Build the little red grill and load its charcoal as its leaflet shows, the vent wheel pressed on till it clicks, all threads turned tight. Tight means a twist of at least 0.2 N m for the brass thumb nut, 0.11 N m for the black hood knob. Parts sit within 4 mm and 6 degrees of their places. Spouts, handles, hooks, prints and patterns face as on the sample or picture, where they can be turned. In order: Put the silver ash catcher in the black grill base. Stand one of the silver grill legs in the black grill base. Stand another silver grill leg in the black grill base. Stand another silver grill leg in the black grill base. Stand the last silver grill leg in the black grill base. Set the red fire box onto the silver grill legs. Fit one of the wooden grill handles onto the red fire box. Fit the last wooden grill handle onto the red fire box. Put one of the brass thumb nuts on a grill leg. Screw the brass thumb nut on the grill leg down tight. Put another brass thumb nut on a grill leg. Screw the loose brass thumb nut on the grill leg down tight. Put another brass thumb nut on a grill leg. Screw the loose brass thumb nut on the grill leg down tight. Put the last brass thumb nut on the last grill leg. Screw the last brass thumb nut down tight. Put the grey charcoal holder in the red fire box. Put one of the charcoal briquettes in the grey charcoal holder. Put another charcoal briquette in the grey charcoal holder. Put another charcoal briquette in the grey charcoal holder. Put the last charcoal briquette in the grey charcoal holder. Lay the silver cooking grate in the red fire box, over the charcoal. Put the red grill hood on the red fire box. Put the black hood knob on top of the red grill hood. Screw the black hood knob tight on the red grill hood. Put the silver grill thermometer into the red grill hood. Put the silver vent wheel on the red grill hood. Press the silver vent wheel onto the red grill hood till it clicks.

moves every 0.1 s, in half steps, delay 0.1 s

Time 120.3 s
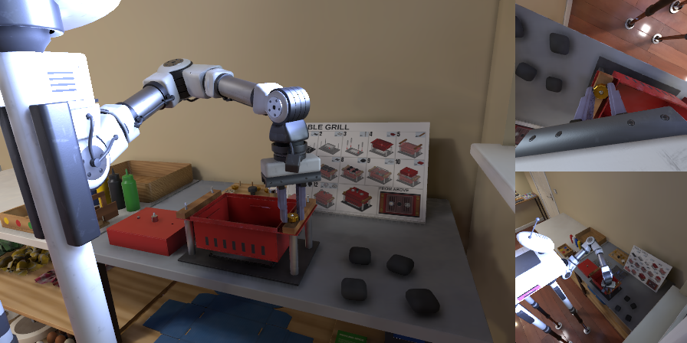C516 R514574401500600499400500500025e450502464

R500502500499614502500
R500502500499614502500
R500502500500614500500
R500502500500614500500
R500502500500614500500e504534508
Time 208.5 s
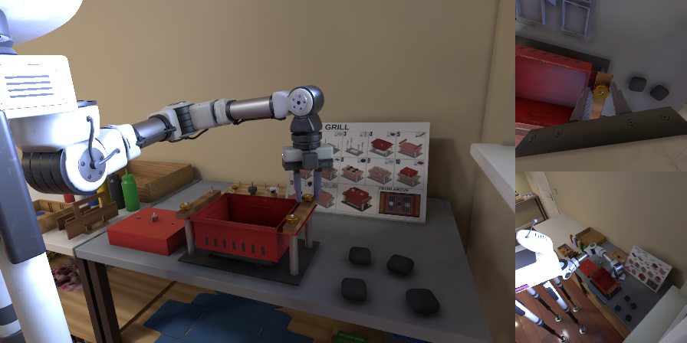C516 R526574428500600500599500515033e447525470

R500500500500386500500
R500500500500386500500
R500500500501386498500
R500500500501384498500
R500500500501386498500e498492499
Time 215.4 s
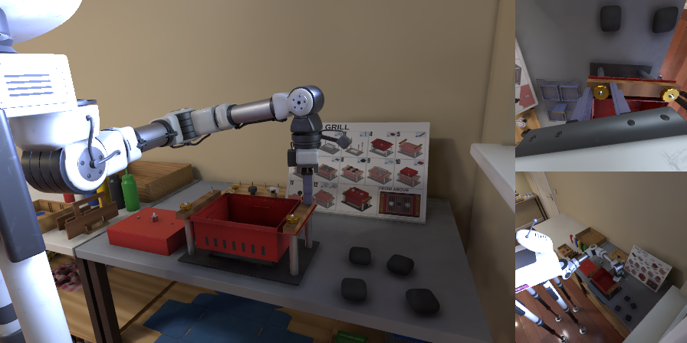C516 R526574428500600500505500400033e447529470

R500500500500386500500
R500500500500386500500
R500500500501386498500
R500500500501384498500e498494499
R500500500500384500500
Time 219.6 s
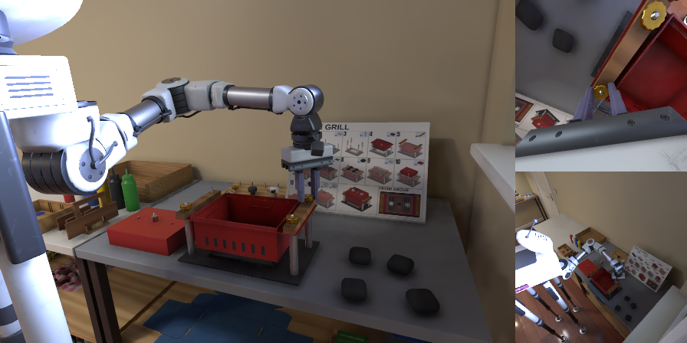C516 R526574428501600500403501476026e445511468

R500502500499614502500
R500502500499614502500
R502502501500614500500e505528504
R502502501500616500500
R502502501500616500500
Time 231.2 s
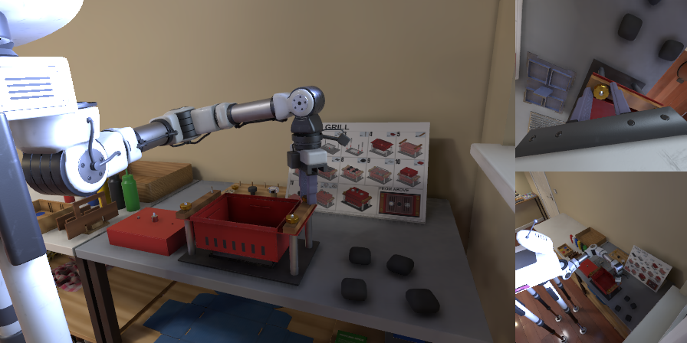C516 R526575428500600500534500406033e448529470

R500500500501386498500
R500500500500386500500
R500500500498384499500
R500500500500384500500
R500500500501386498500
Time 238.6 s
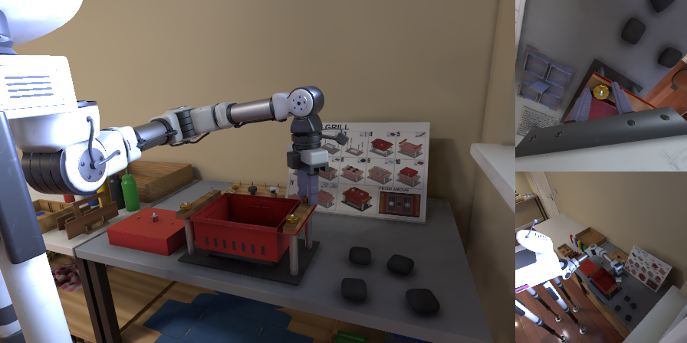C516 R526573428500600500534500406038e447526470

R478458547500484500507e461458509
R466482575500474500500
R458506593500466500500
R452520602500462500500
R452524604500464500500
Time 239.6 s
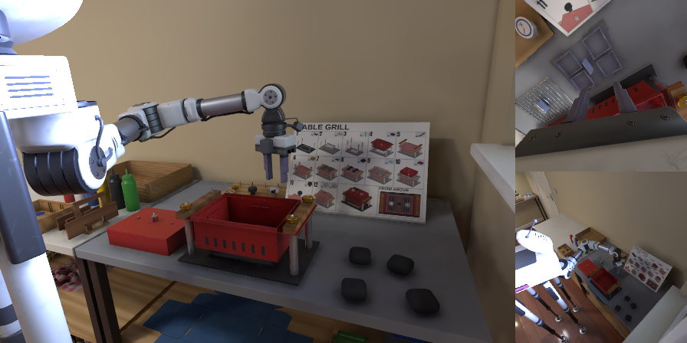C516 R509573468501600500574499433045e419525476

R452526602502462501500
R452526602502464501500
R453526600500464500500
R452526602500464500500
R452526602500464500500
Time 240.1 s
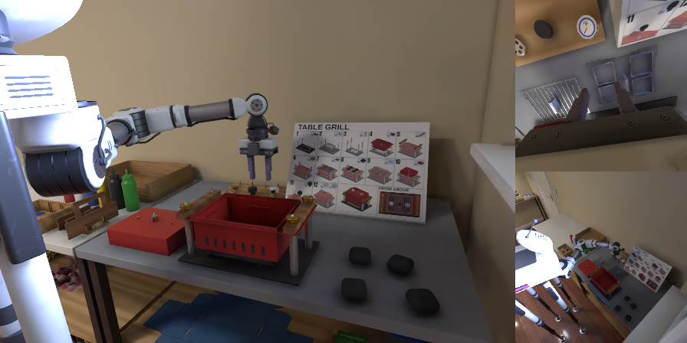C516 R497580493501600500591499459045e409528476

R452524602502464501500
R452526602502462501500
R452526602502462501500
R453526600500464500500
R453526600501464498500
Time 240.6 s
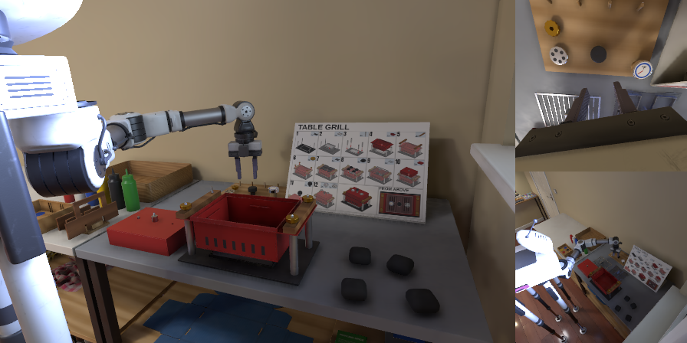C516 R486586519500600500600500491045e406531476

R455526601501464498500
R458524593502466501500
R464520583502472501500
R473516563502480501500
R482510543502488501500
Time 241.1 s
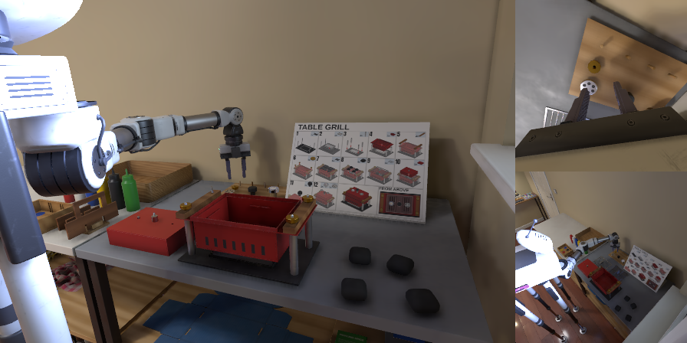C516 R474593545501600500598499522045e416534476

R492504521502494501500
hold
R500500500
hold
hold
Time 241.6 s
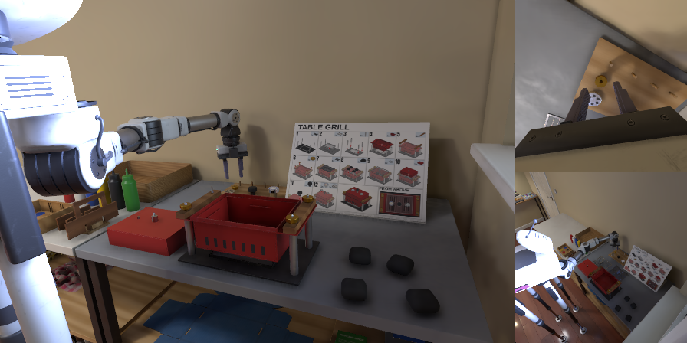C516 R472594549501600501597499526045e418534476

hold
R501514498
R501530498
R501546498
R502548501
R500542500
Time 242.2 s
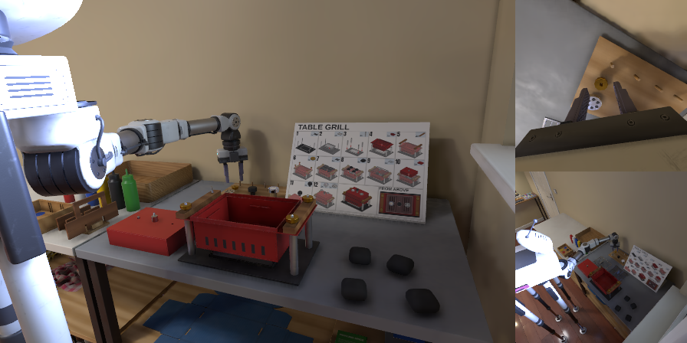C516 R472600549501600501597499526045e418538476

R500528500
R500514500
hold
hold
R500500500498500499460
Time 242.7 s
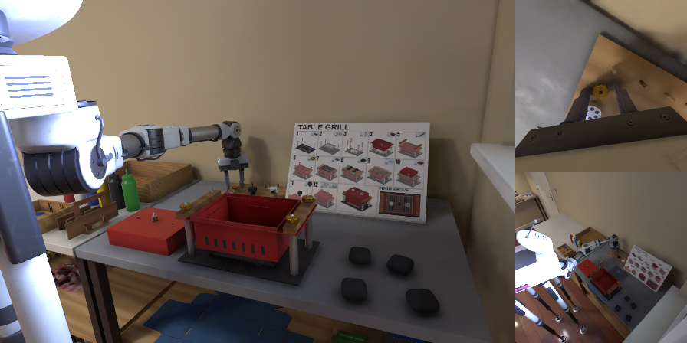C516 R473605549501600501597499526045e419540476

R500500500498500499460
R500500500500500500460
hold
R500500500500500500471
hold
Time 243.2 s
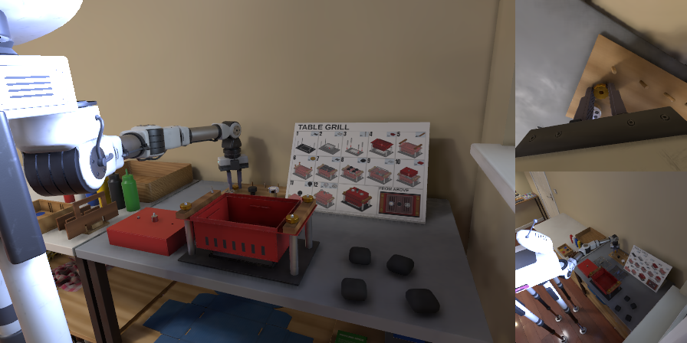C516 R473605549501600500597499526025e419540476

hold
hold
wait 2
R500480500
R499462496500496500500
R499452480500484500500
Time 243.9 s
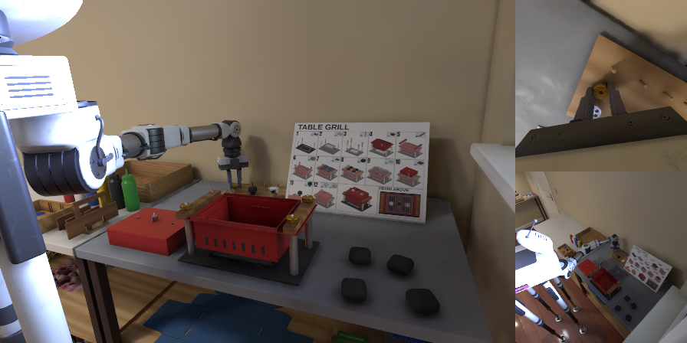C516 R473603549501600500597499526025e419540476

R497456463500472500500
R495460449500464500500e433488497
R494466440500462500500
R495468437500460500500
R496468435499460502500
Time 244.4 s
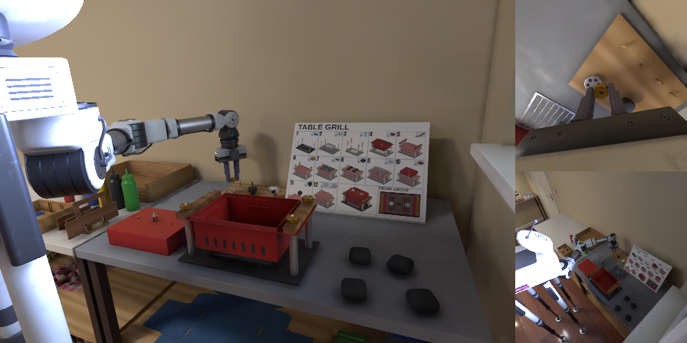C516 R472593538501600501586499550025e406535476

R496470435500460500500
R497474433498460499500
R494474434498460499500
R494474434497462501500
R494472434500462500500
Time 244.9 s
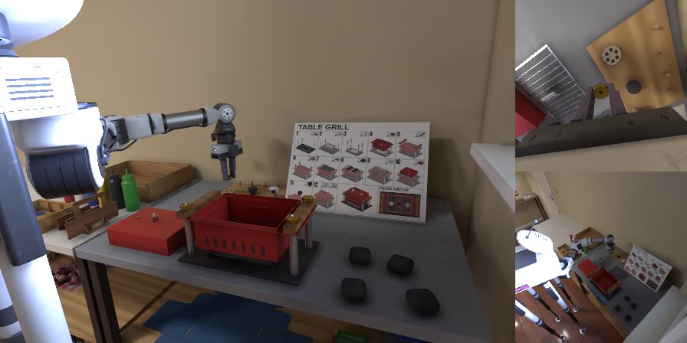C516 R470586521500600501564499577025e394532474

R497474433500460500500
R497474433500460500500e473496492
R497474433497460501500e474492490
R496474435498460499500e476490491
R494476434500460500500
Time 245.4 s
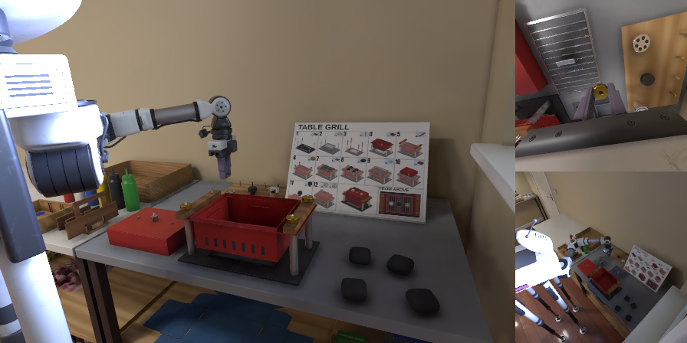C516 R469580504500600500535500594025e386529472

R496472435500460500500
R495476432500460500500
R497474433498460499500
R495474432498460499500
R497474433498460499500
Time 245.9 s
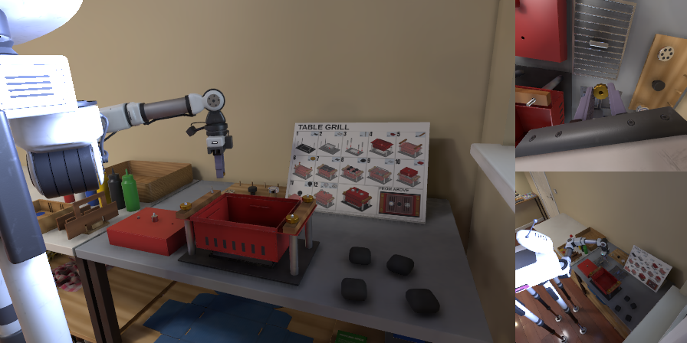C516 R467572486500600500497500600025e379524469

R497474433500460500500
R497474433500462500500
R495474432498462499500
R494474434498460499500
R496474435498460499500
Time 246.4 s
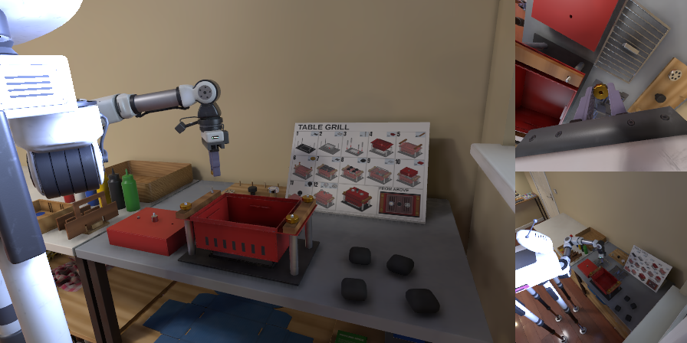C516 R466566469501600499464501593025e376518466

R497476437500464500500
R497478444500468500500
R497482456500476500500
R498488470498486499500
R499494485498494499500
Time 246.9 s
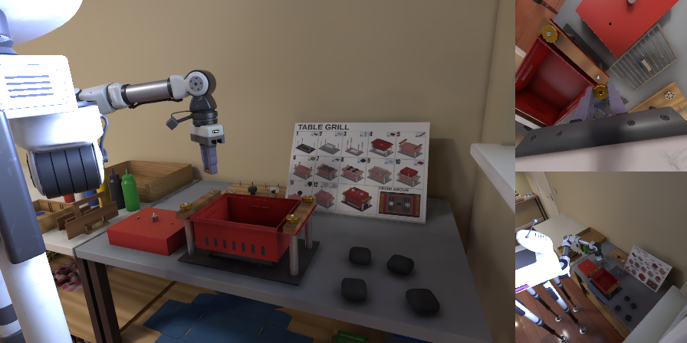C516 R465561456501600500443501582025e375513465

hold
hold
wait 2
R500518500
R502536501
R502546501
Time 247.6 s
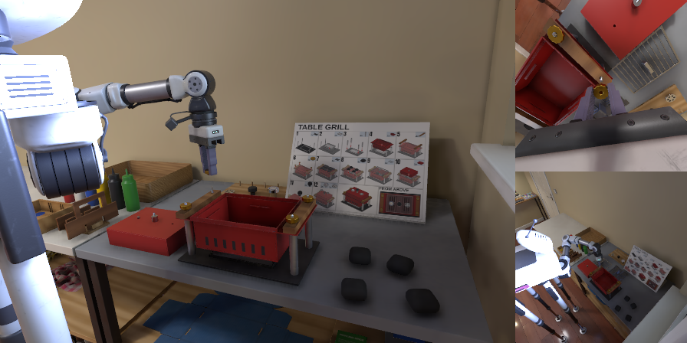C516 R465563455501600499442501581025e375512465

R499542502
R500532500
R500524500
R500522500
R500524500
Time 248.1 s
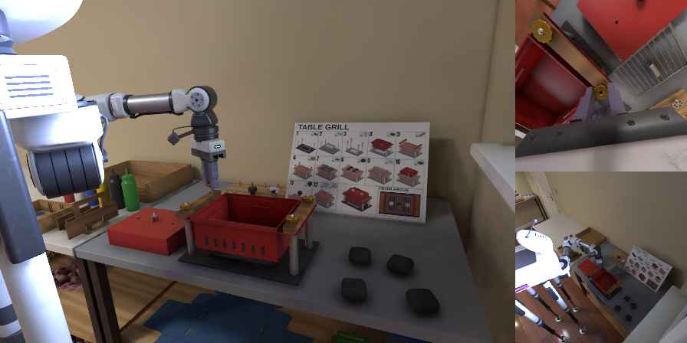C516 R465572455501600499442502581025e375516466

R500516500
R500506500
hold
hold
R500502500500542500500
R500502500500586500500
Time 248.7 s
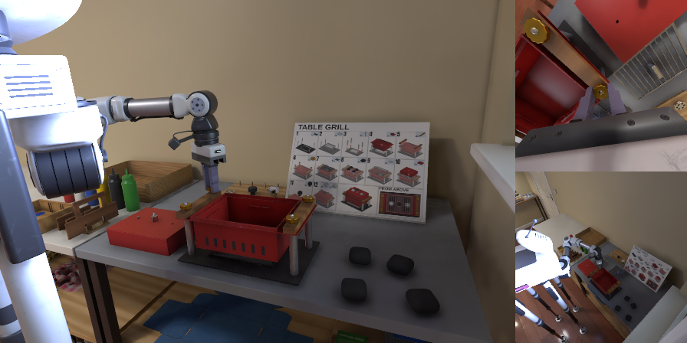C516 R465574455501600499443501582025e375518466

R500502500500612500500e504538508
R500502500501614498500
R500502500501614498500
R500502500500614500500
R500502500502614501500
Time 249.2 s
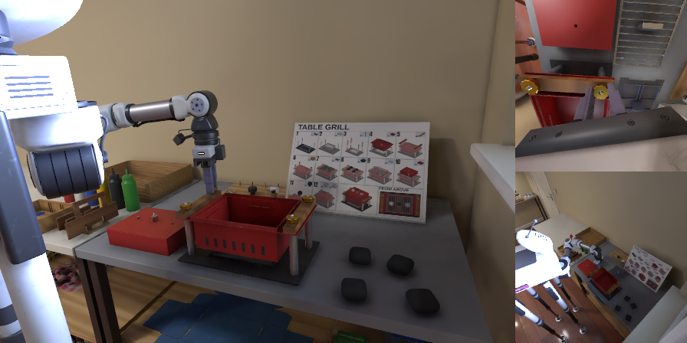C516 R465574455501600499523501597025e375525467

R500502500500614500500
R500502500500614500500e502502501
R500502500501614498500e499492497
R500502500501614498500
R500502500500614500500
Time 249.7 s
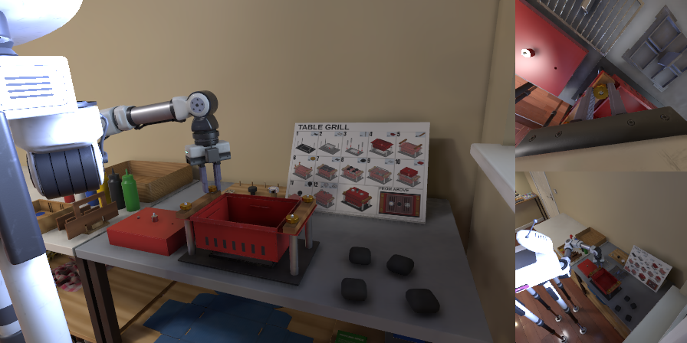C516 R465574455501600499593500536025e376527468

R500502500500616500500
R500502500501614498500e497490497
R500502500501614498500
R500502500501614498500e501498498
R500502500500614500500
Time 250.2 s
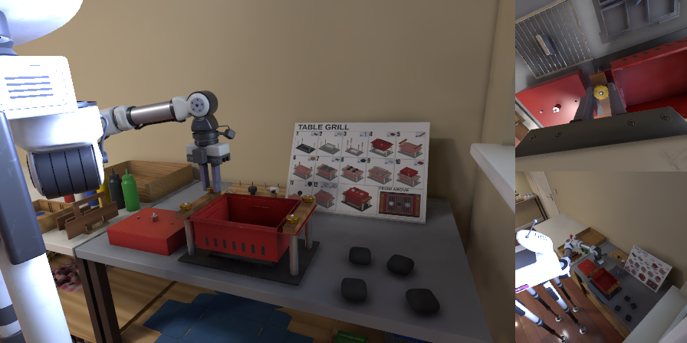C516 R465574455501600499582499443025e376527468

R500504500500610500500
R500502500500594500500
R500504500500572500510
R500504500500540500508
R500504500500516500500
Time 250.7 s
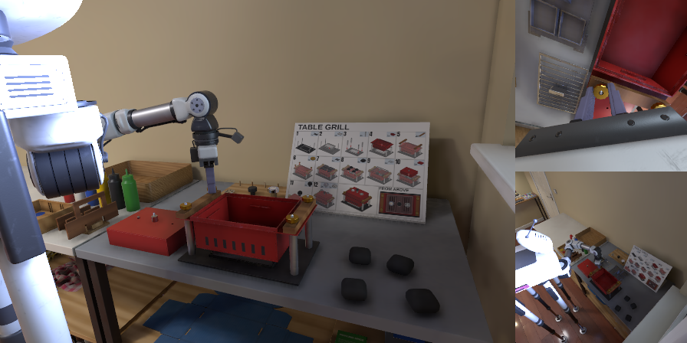C516 R465574455501600499511499401025e376531468

hold
hold
R500498500
hold
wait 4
R500500500500456500500
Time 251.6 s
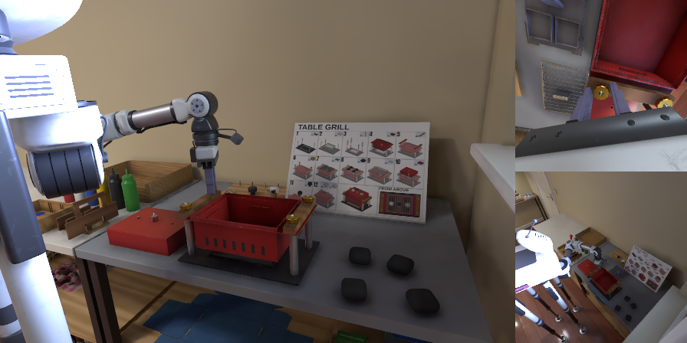C516 R465575455501600499504499400033e376532468

R500500500500412500500
R500500500500388500500
R500500500500386500500
R500500500500384500500
R500500500500384500500
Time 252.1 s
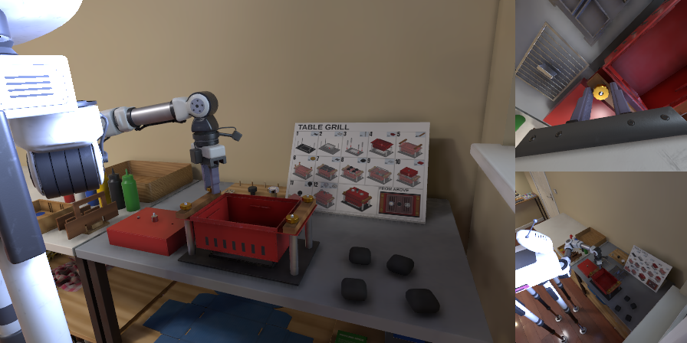C516 R465575455501600500573499431033e376526468

R500498500498386499500
R500498500498386499500
R500500500500386500500
R500500500500386500500
R500500500500386500500
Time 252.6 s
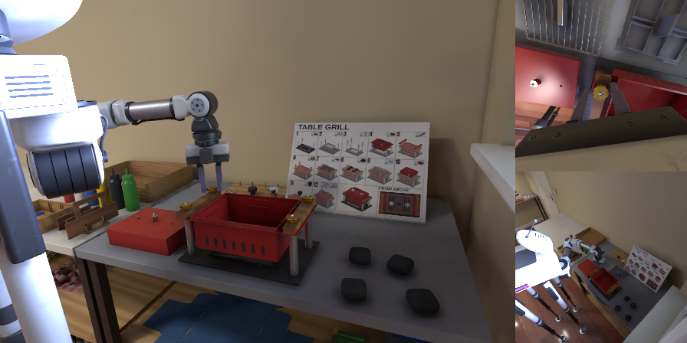C516 R465575455501600499599499513033e375521467

R500498500500386500500
R500500500500386500500
R500500500500384500500
R500500500500384500500
R502498501500386500500
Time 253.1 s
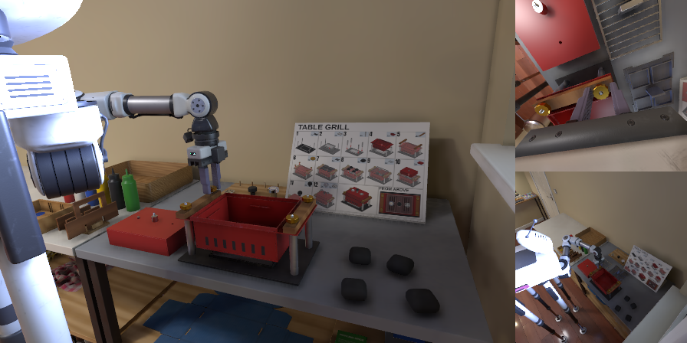C516 R465575455501600499534501594033e375511464

R500500500500386500500
R500500500498386499500
R500500500501386498500e500474489
R500498500500386500500e498500499
R500500500500386500500
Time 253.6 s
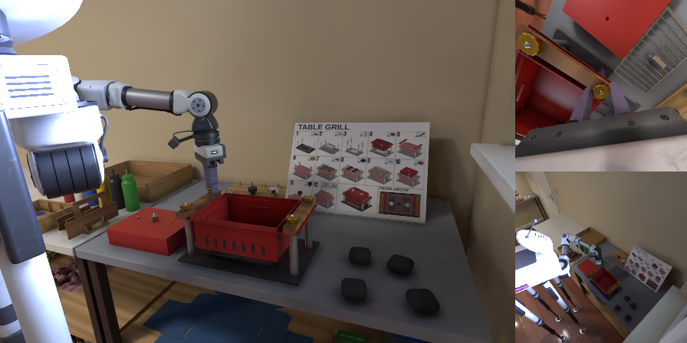C516 R465574455501600499440501580033e375504462

R500500500500384500500e499512504
R500500500500384500500e499506502
R501500498498386499500e500502500
R500500500500386500500e499504502
R500500500500386500500
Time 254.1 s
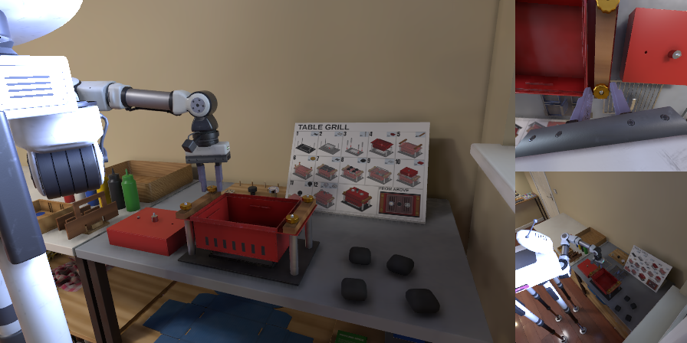C516 R465574455501600499400501504033e375505462

R502500501500386500500
R500498500500388500500e503494499
R500500500500404500500e499510504
R500500500498428499500
R500500500500460500500
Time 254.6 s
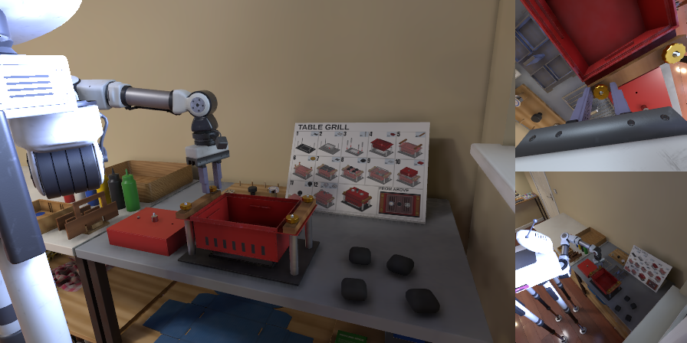C516 R465574455501600500438500421033e375504462

R500500500500484500500
R500500500
R500500500500500500467
hold
hold
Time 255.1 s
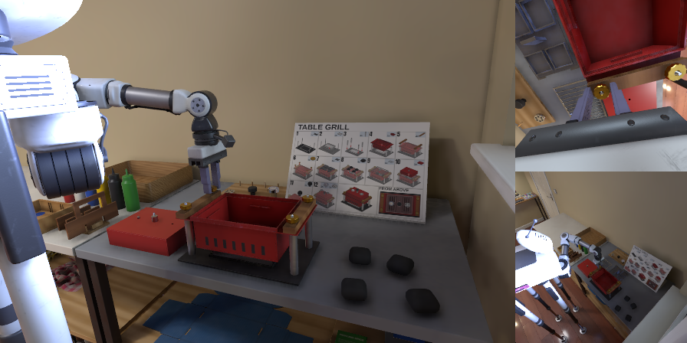C516 R465574455501600500454500411033e375503462

hold
hold
hold
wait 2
R500500500500544500500
R500500500500588500500
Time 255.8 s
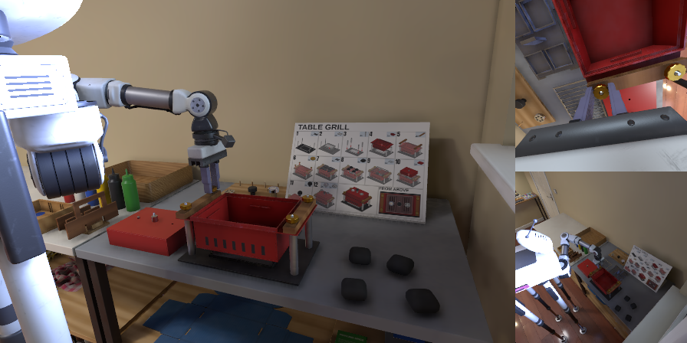C516 R465574455501600500452500412026e375504462

R500500500500612500500e497544514
R500500500500614500500
R499500502500614500500
R499502502500614500500
R499502502500614500500
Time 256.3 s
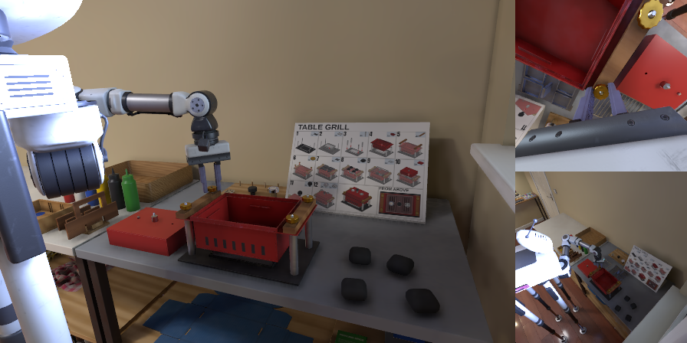C516 R465574455501600499402501478026e374512464

R499502502500614500500e501538509
R499502502502614501500
R501502503500614500500
R502502501501614498500
R502502501501614498500
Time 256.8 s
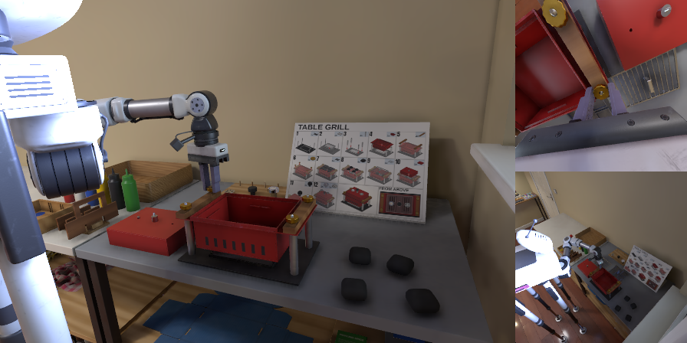C516 R465574455501600499435501576026e375521467

R502502501501614498500e502534505
R502502501500614500500
R502502501500614500500
R502502501501616498500
R502502501501616498500e500506500
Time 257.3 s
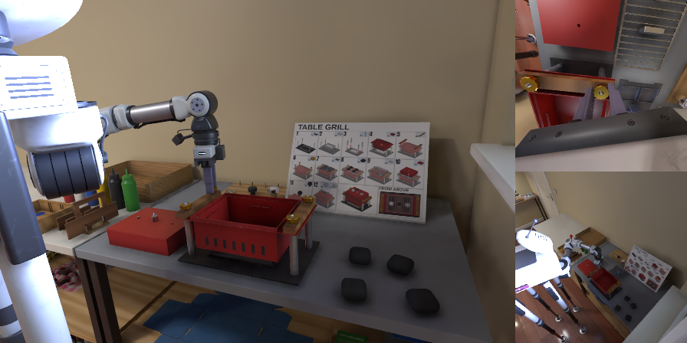C516 R465574455500600499518501598026e376527468

R502502501501614498500e499488497
R502502501500614500500
R503502499500614500500
R503502499501614498500
R501502498501614498500e497488497
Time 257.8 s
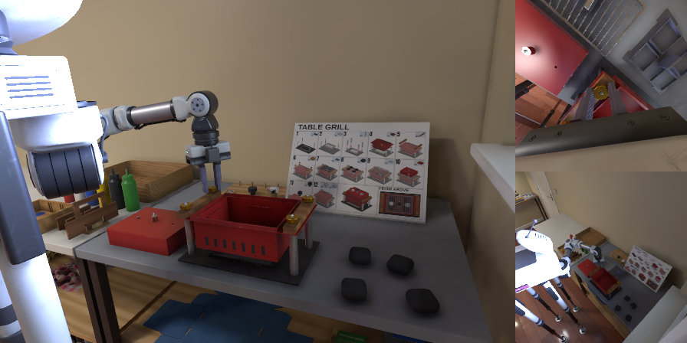C516 R465574456500600499595500530026e376529468

R501502498500614500500
R501502498500616500500
R501502498500616500500
R501502498500614500500e500498500
R501502498500614500500e494486498
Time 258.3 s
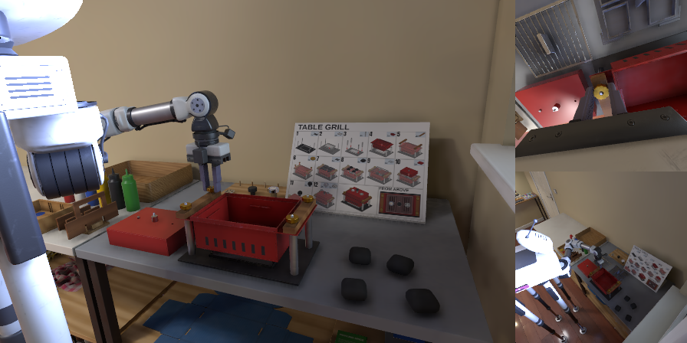C516 R465574456501600500577499437026e376529468

R501502498500612500500
R500502500500596500500
R500502500500572500510
R500502500500540500507
R500502500500516500500
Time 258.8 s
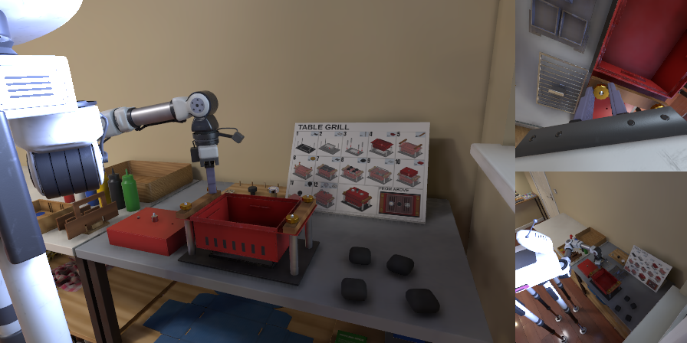C516 R465574455501600500509499400026e376529468

hold
hold
hold
hold
hold
R500500500500456500500
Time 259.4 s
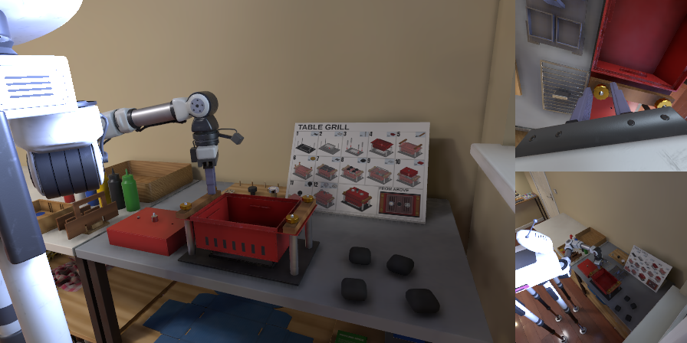C516 R465575455501600499506499400033e376529468

R500500500500412500500
R498498499500388500500
R498498499500386500500
R500500500498384499500
R500500500498384499500
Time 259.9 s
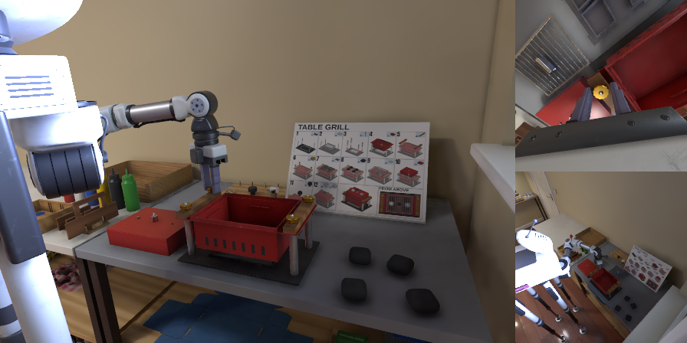C516 R465574455501600499580499440033e375524467

R500500500500386500500
R500500500500386500500
R500500500500386500500
R500500500498386499500
R500500500500386500500
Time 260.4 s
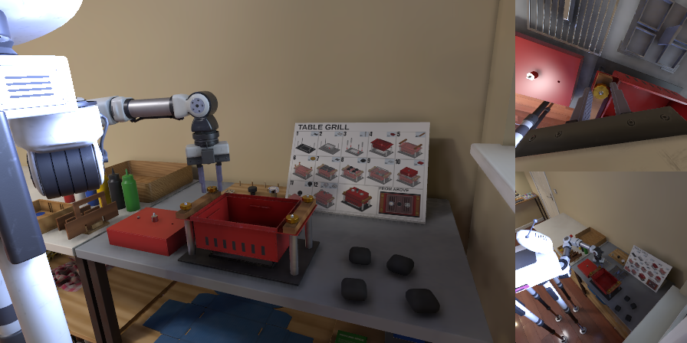C516 R465574455501600499597499525033e375518466

R500500500500386500500
R500500500500386500500
R500498500498384499500
R500498500498384499500
R502500501500386500500
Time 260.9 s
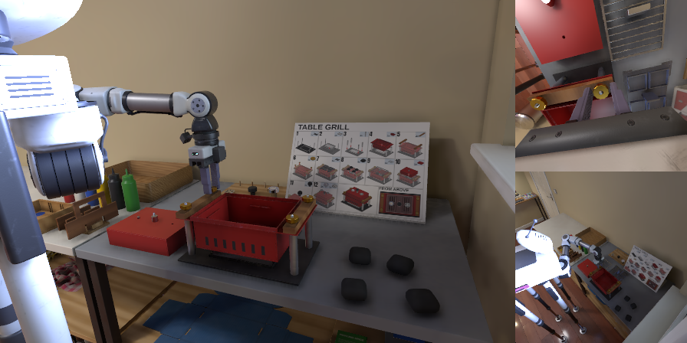C516 R465574455501600499523501597033e375508463

R502500501500386500500e503476492
R500500500500386500500e499494497
R500500500500386500500
R500500500500386500500e499504502
R500500500500386500500e500502500
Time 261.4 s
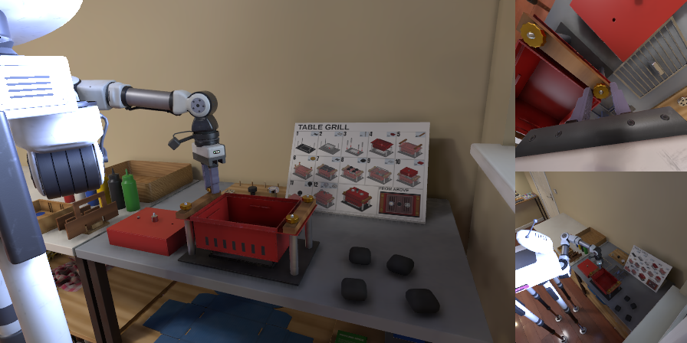C516 R465574456501600499431501573033e375504462

R500500500498386499500e498500499
R500500500500384500500e500500500
R501500498500384500500
R501502498500386500500e499504502
R500500500500386500500e499506502
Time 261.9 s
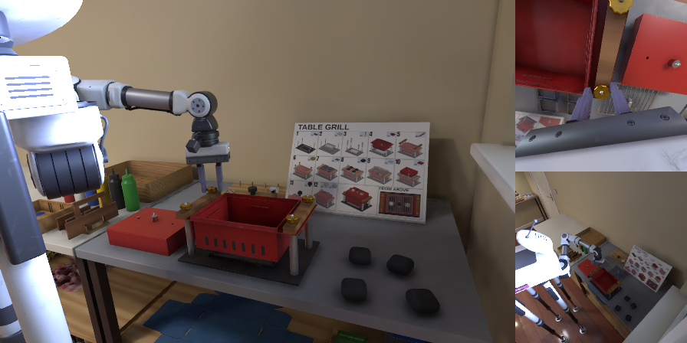C516 R465575455501600499400501492033e375504462

R500500500500386500500
R499500502500388500500
R500498500500404500500
R500500500498428499500
R500500500498460499500e501490496
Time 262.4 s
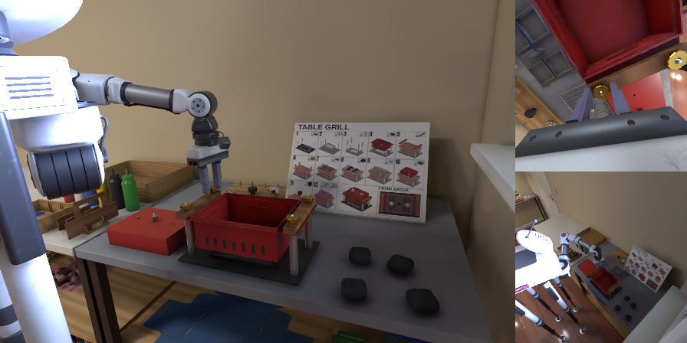C516 R465574455501600500445500417033e376500461

R500500500500484500500
hold
R500500500500500500467
hold
hold
